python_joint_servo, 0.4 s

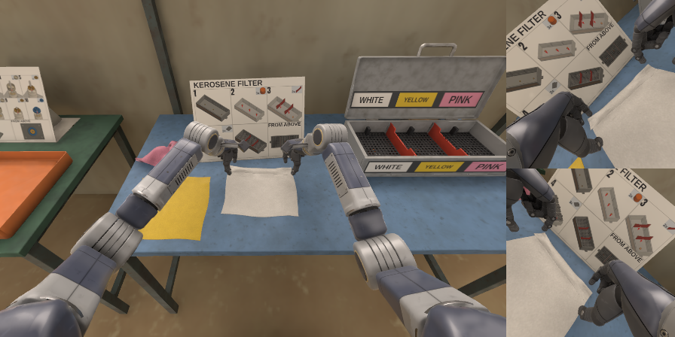R joints 10 51 -25 58 28 -68 -6, 679 -129 62, -1 8 -100, 95 32 2, 29, tips 15 17 125, 15 77 125, 6 44 74, -10 40 66, -22 39 60. L joints 13 58 -50 57 35 -62 16, 680 73 62, -1 -7 -100, -97 25 -1, 28, tips 15 -17 124, 15 -77 125, 6 -43 74, -10 -40 66, -21 -39 59. Torso joints 553. Base. Head 0 45. Camera 117 0 616, 70 0 -71, 0 -100 0
right.servo_j([0.182, 0.891, -0.438, 1.012, 0.497, -1.183, -0.113])
right.gripper.move(0.029)
right.move_thumb(0.015, 0.017, 0.125)
right.move_index(0.015, 0.077, 0.125)
right.move_middle(0.006, 0.044, 0.074)
right.move_ring(-0.010, 0.040, 0.066)
right.move_little(-0.022, 0.039, 0.060)
left.servo_j([0.220, 1.014, -0.874, 0.992, 0.616, -1.083, 0.278])
left.gripper.move(0.028)
left.move_thumb(0.015, -0.017, 0.124)
left.move_index(0.015, -0.077, 0.125)
left.move_middle(0.006, -0.043, 0.074)
left.move_ring(-0.010, -0.040, 0.066)
left.move_little(-0.021, -0.039, 0.059)
torso.move(0.553)
base.move(0.000, 0.000, 0.000)
head.move(-0.002, 0.787)

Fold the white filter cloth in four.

right.servo_j([0.212, 0.715, -0.414, 1.264, 0.356, -1.246, 0.190])
right.move_little(-0.021, 0.039, 0.059)
left.servo_j([0.296, 0.859, -0.870, 1.238, 0.457, -1.176, 0.573])
left.move_thumb(0.015, -0.016, 0.124)
